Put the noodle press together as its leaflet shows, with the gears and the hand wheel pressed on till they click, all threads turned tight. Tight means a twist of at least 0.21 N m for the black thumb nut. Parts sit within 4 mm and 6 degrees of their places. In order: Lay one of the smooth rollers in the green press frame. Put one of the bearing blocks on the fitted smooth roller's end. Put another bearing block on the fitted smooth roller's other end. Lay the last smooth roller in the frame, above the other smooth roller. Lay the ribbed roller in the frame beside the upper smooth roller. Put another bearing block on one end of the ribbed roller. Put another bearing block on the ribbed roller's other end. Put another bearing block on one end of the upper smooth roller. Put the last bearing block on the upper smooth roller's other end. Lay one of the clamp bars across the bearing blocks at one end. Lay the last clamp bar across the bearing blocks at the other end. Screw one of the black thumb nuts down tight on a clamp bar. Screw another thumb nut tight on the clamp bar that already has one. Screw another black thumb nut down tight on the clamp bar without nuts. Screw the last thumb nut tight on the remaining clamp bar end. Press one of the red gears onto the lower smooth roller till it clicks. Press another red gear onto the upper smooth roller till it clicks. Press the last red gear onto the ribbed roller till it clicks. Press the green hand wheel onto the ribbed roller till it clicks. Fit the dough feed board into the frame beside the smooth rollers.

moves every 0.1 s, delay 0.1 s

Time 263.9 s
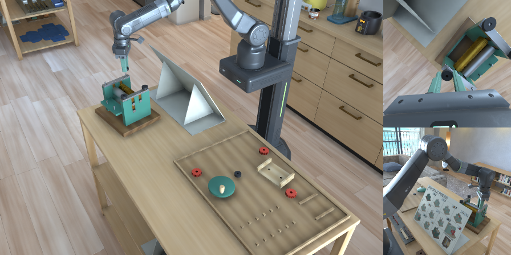C539 R425717627500600500494500400027e507619648

hold
hold
hold
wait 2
R502499499
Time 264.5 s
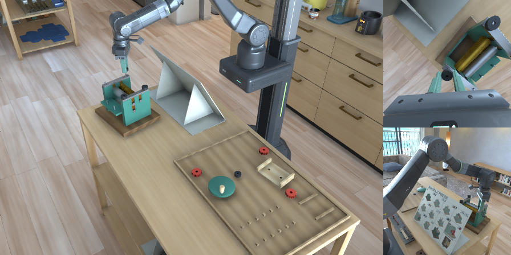C539 R425718628501600500495500400027e506620648

hold
R502499499
hold
hold
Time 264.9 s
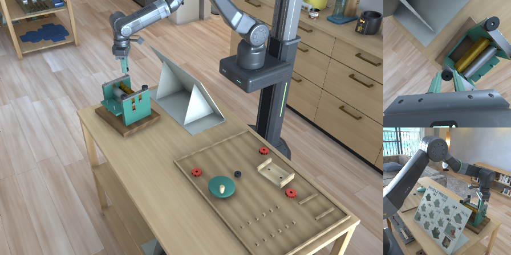C539 R425718627501600500495500400027e506620648

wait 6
R500501500
R499503500499500501500
R499504500
R500504501500501501500
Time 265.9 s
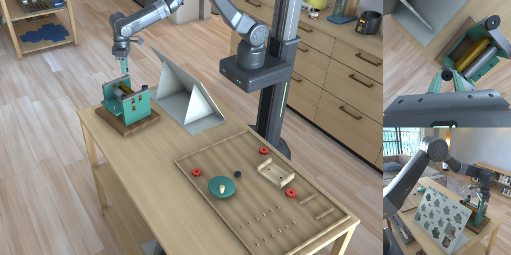C539 R424719627500600499495499400027e506620648

R501505500
R501505500
R501505500
R501505500
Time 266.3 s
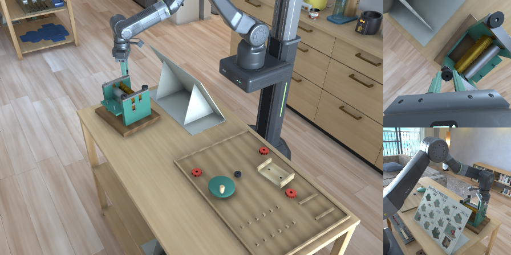C539 R424721627499600499494499400027e505621648

R501505500
R501504500
hold
hold
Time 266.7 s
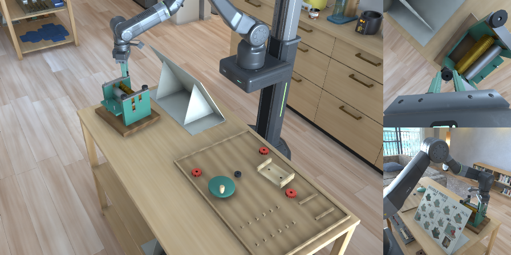C539 R424723627499600500494500400027e505621647

R501499500
hold
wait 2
R501501500500524500500
R501502501500549499500
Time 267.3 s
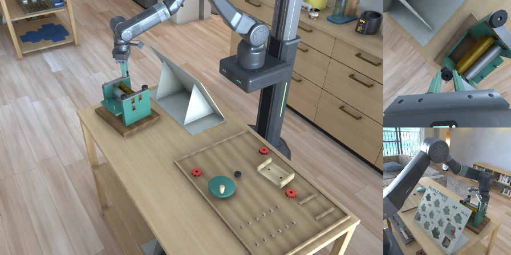C539 R424723627499600500494500400027e505621647

R501502501500558499500
R500502500500559500500
R500502500500559500500
R500502500500559500500
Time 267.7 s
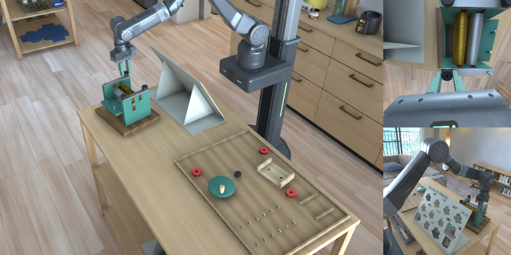C539 R424723627500600500424500435027e504622647

R500502500500559500500
R500502500499559500500
R500502500499560500500
R500502500500560500500
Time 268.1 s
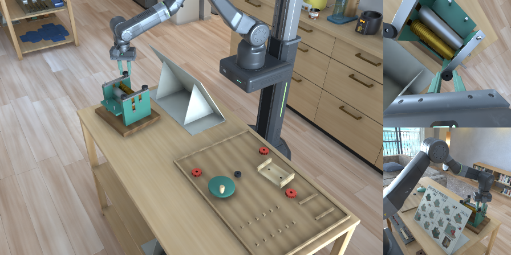C539 R425723627500600500401500517027e504622647

R499502500500559500500
R499502500500559500500
R499502500500559501500
R499502500500559501500
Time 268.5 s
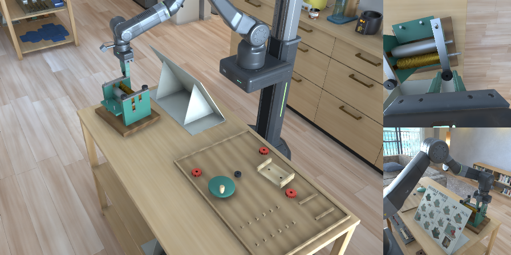C539 R425723627500600500442500581027e504622647

R499502500500559501500
R499502501500559501500
R499502501500559501500
R499502501500560501500
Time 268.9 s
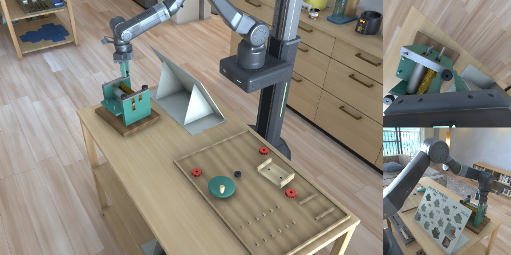C539 R425723627501600500536499593027e504622647

R499502501500560501500
R499502501500559500500
R499502501500559500500
R500502501500559500500
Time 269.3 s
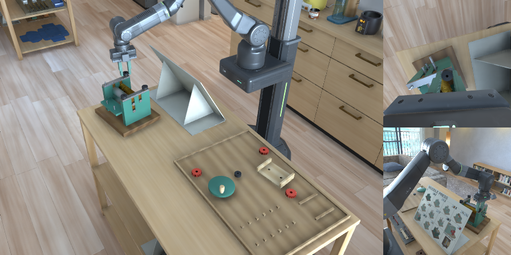C539 R425723627501600500595499531027e504622647

R500502502500559500500
R500503502500557500500
R500502502500546500500
R500502501500532500510
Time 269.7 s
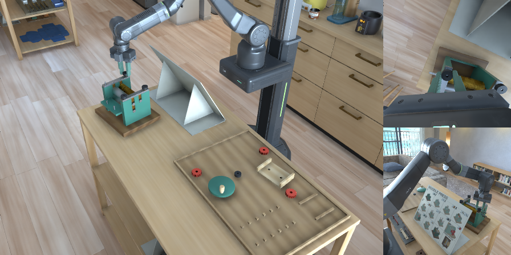C539 R424723627500600499585499447027e504622647

R501502501500517500508
hold
hold
R501499501500496500500
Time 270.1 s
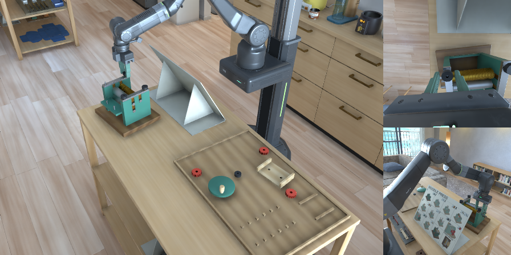C539 R424724627500600500565499424037e504622647

R501498501500476500500
R501497500500454500500
R501497500500444501500
R501498500500443501500
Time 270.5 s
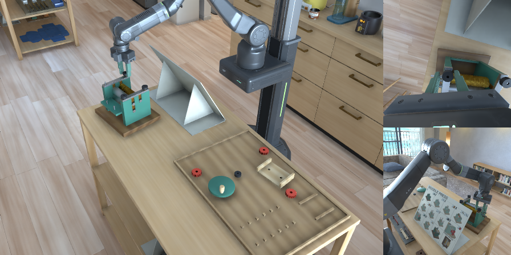C539 R424724627501600500588499452035e504622647

R501499501500443500500
R501500500500442500500
R501500500500442500500
R501499500500442500500
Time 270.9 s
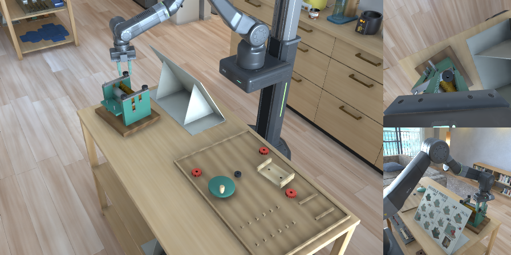C539 R424723627500600500597500525035e504622647

R501499501500442500500
R501499501500442500500
R501499500501442500500
R501499500501442500500
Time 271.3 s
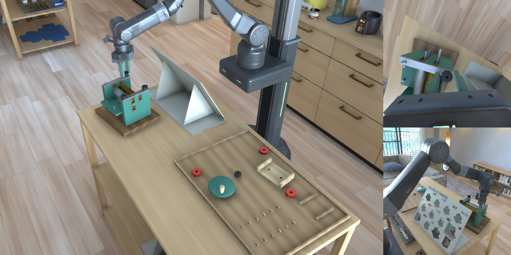C539 R424723627500600500532500595035e504622647

R501500500500442500500
R501500500500443500500
R501499500500443500500
R501499500500442500500
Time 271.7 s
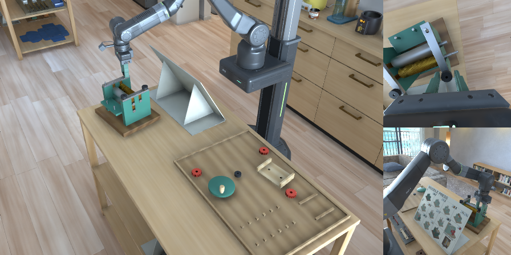C539 R424723627500600500448500586035e504622647

R501499501500442500500
R501499501500442500500
R501499500500442500500
R501499500500442500500
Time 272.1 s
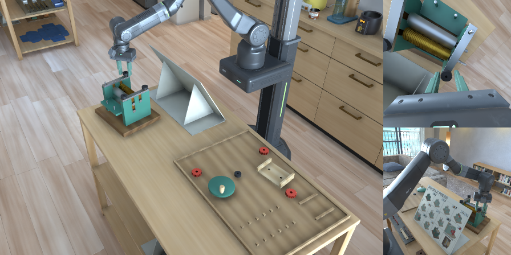C539 R424723627500600500401500515035e504622647

R501499500500442500500
R501499500500443500500
R501500500500443500500
R501500500500444500500
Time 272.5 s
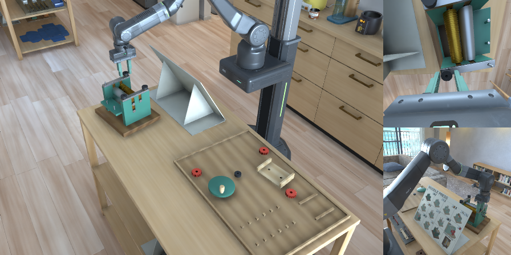C539 R424723627500600500425500434035e504622647

R501499500500452501500
R501499500499464501482
R502499500500480500500
R501499501
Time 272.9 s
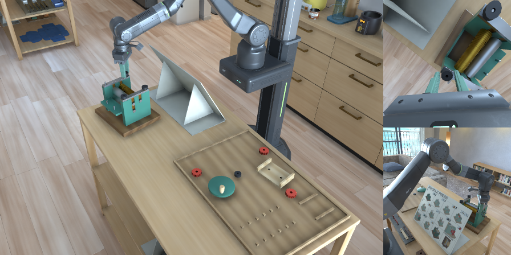C539 R424723627500600500486500401035e504622647

hold
hold
R501499501500500500500
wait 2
R501499500500525500500
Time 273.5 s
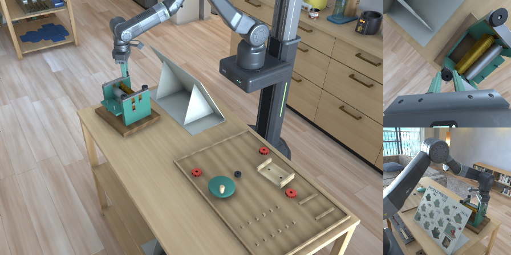C539 R424723627500600500492500400027e504622647

R501499500500549500500
R501499500500557500500
R501499500500558500500
R501499500500559500500
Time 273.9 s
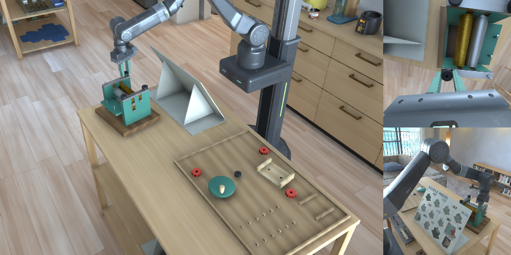C539 R424723627500600500439500421027e504622647

R501499500500559500500
R500499500500558500500
R500499500500558500500
R500499500500559501500
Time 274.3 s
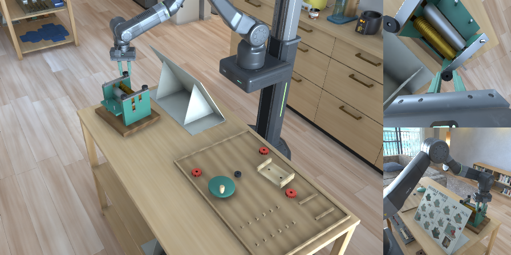C539 R424723627500600500400500497027e504622647

R500499500500559501500
R499499500500558500500
R499499500500558501500
R499499500500559501500
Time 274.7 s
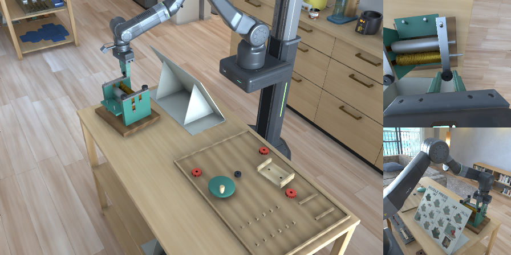C539 R425724627501600501443500582027e504622647

R499499500500559501500
R499499500500558501500
R499499501500558501500
R499499501500559501500
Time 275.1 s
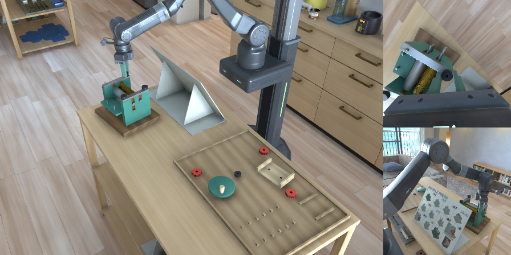C539 R425724627501600500527500596027e504622647

R499499501500559501500
R499499501501558501500
R499499502501558500500
R499499502500559500500
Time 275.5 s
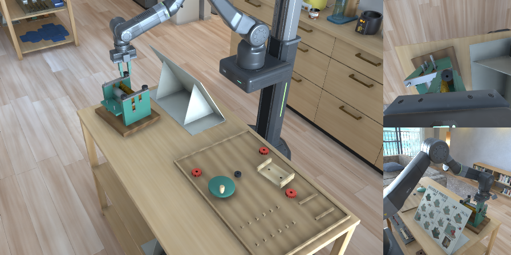C539 R425724627501600500592499540027e504622647

R500499502500559500500
R500499502500558500500
R500499502500556500500
R500499502500545500500
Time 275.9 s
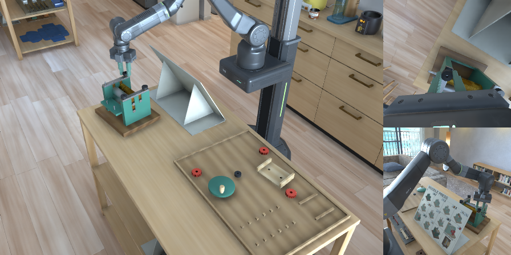C539 R424724627500600499589499455027e504622647

R501499502500531500510
R501499502500517500508
hold
hold
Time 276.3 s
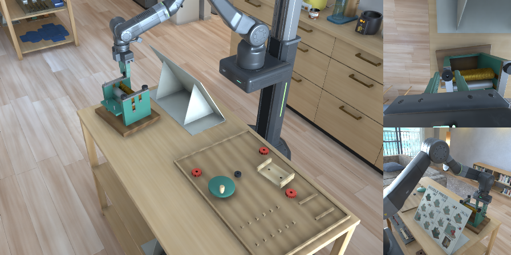C539 R424724627500600500565500424037e504622647

R501500500500495500500
R501500500500475500500
R501499500500454500500
R501499500500444500500
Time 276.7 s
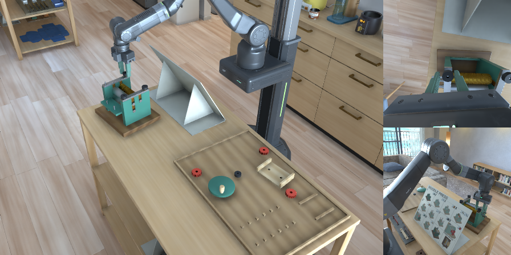C539 R424724627500600499576499435035e504622647

R501499500500442500500
R501499500500442500500
R501499500500443501500
R501499500500443501500
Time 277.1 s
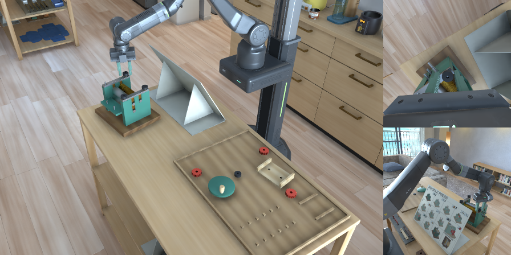C539 R424724627501600500597499525035e504622647

R501499500500442500500
R501499500500442500500
R501500501500442500500
R501499501501442500500
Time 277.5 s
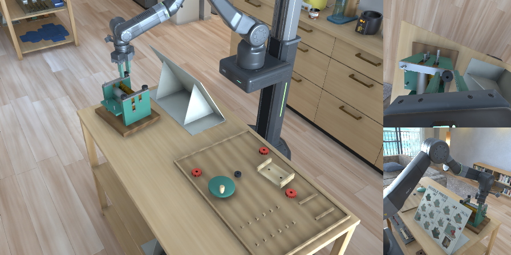C539 R424724627500600500543500590035e504622647

R501499500501442500500
R501499500500442500500
R501499500500442500500
R501499500500443500500
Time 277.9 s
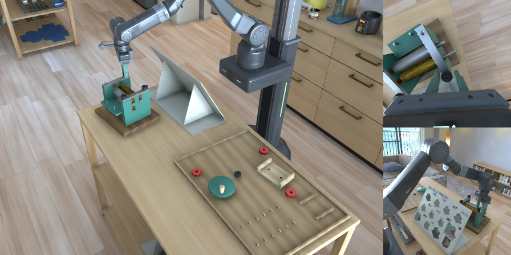C539 R424724627500600500458500591035e504622647

R501499500500443500500
R501499501500442500500
R501499501500442500500
R501499500500442500500
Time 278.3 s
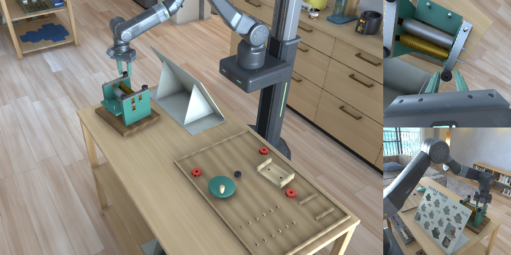C539 R424724627500600500403500526035e504622647

R501500500500442500500
R501500500500442501500
R501499500500442501500
R501498500500442500500
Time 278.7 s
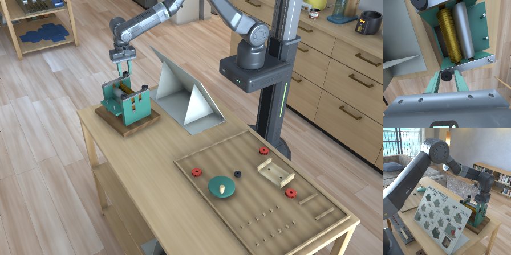C539 R424724627500600500418500442035e504622647

R501499500500444500500
R501500500500453500500
R501499500500465500482
R501499500500480500500
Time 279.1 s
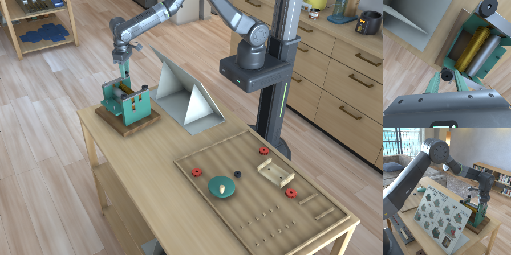C539 R424724627500600500481500402035e504622647

hold
hold
hold
hold
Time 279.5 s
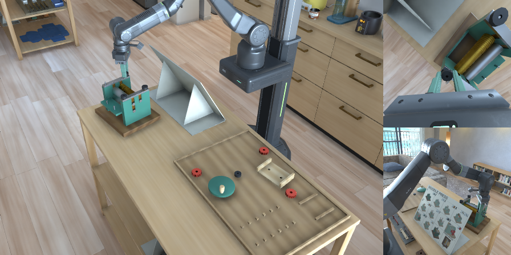C539 R424724627500600500492500400027e504622647

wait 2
R501499501500524500500
R501499501500549500500
R501499500500558501500
R501499500500558500500
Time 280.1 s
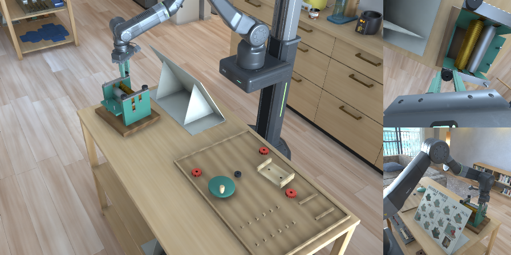C539 R424724627500600500448500415027e504622647

R501499500500558500500
R501499500500559500500
R500499499500559500500
R500499499500558500500
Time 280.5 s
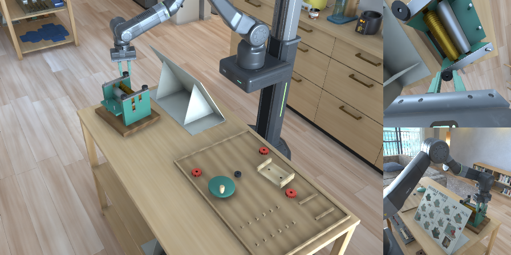C539 R424724627500600500403500475027e504622647

R500499499500558500500
R500499499500559500500
R499499499500559500500
R499499500500558501500
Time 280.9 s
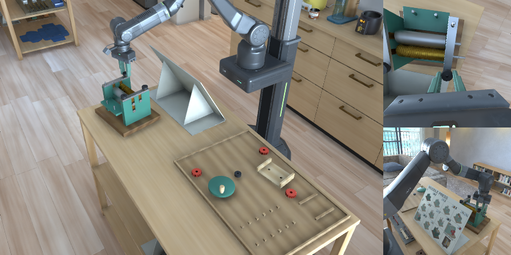C539 R425724627500600500420500559027e504622647

R499499500500558501500
R499499500500558501500
R498499500500559501500
R498499501500559501500
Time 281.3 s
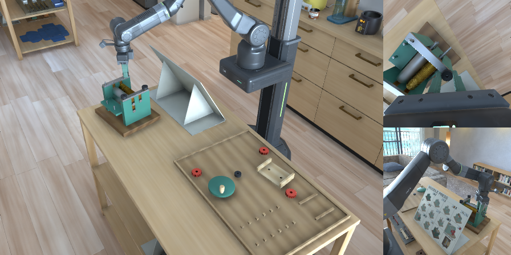C539 R425724627501600500505500600027e504622647

R498499501500558501500
R498499501500558501500
R499499501501559501500
R499499502501559500500
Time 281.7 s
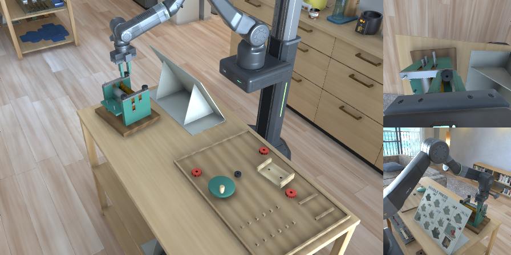C539 R425724627501600500581500559027e504622647

R499499502500558500500
R499499502500558500500
R500499502500559500500
R500499502500557500500
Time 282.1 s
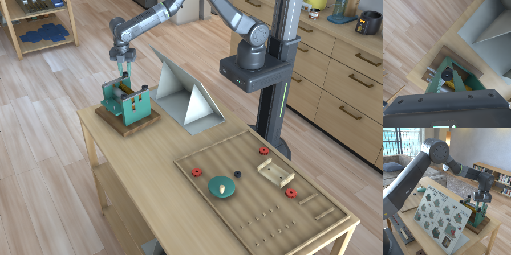C539 R424724627500600500597499475027e504622647

R500499502500545500500
R501499502500531500510
R501499502500516500508
hold
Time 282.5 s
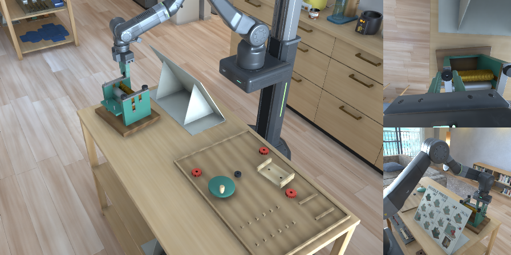C539 R424724627500600499566500425030e504622647

R501499501500501500500
R501500500500496500500
R501500500500475500500
R501499500500454500500
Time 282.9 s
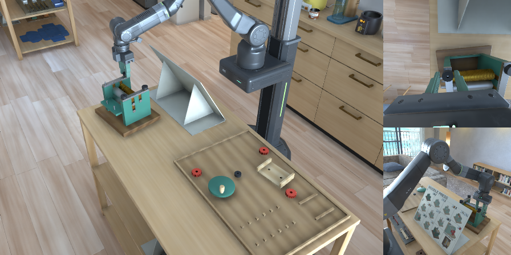C539 R424724627500600500570499429035e504622647

R501499500500444500500
R501499500500442500500
R501499500500442500500
R501499500500442501500
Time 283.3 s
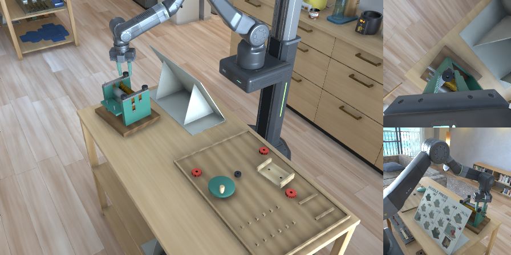C539 R424724627501600500600499504035e504622647

R501499500500442500500
R501499501500443500500
R501500501500443500500
R501499501500442500500
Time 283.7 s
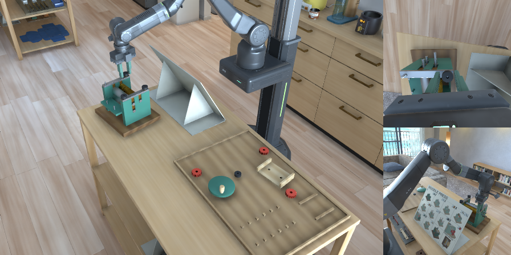C539 R424724627500600500561500579035e504622647

R501499500500442500500
R501499500500442500500
R501499500500442500500
R501499500500442500500
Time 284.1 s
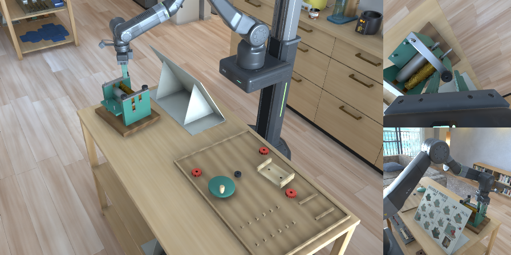C539 R424724627500600500478500598035e504622647

R501499500500442500500
R501499500500442501500
R501499500500443501500
R501499500500443500500
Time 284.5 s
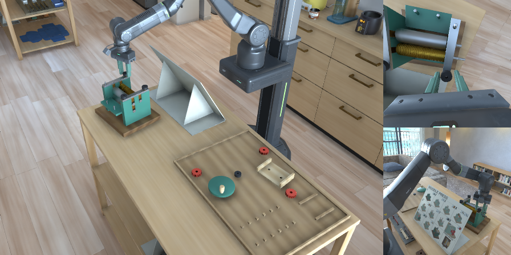C539 R424724627500600500417500555035e504622647

R501499500500442500500
R501500501500442500500
R501499501500442501500
R501499500500442501500
